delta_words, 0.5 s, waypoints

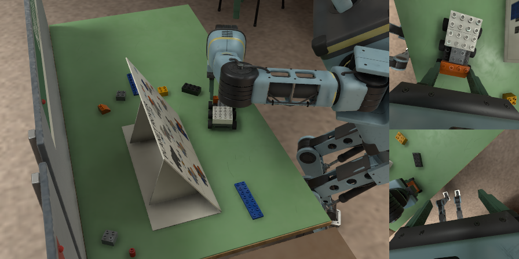R 154 715 1373, 0 100 0, 20 0 98, 110. L 100 926 1148, -2 97 -24, -100 -1 4, 62. Base. Camera 981, 0 69 73, 100 -1 0

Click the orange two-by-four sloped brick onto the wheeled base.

R left 3 down 1 tipaway 0 L down 3 near 3 tipaway 0 close 10
